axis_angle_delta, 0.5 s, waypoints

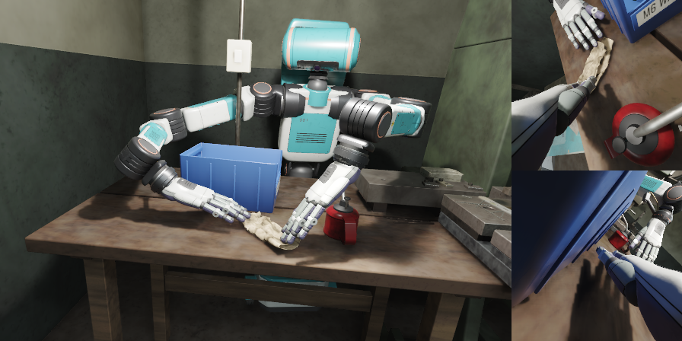R 567 -351 697, 3 24 -97, 13 96 24, 26, tips 56 104 75, 27 140 92, 4 151 96, -17 141 93, -39 120 81. L 681 -91 758, 10 34 -93, -5 94 34, 26, tips 55 -104 74, 26 -141 91, 4 -150 97, -18 -141 93, -40 -121 81. Camera 1205 -301 1036, -95 9 -29, 7 100 5

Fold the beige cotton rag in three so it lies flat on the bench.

right position: 0.0 0.0 -1.1; gripper: 2.6; index: 0.0 0.0 0.0; middle: 0.0 0.0 0.0; ring: 0.0 0.0 0.0; little: 0.0 -0.1 0.1
left position: 0.0 0.0 -1.1; gripper: 2.6; thumb: 0.0 0.0 0.0; index: -0.1 0.1 0.1; middle: 0.0 0.0 0.0; ring: 0.0 0.0 0.0; little: 0.0 0.0 0.0
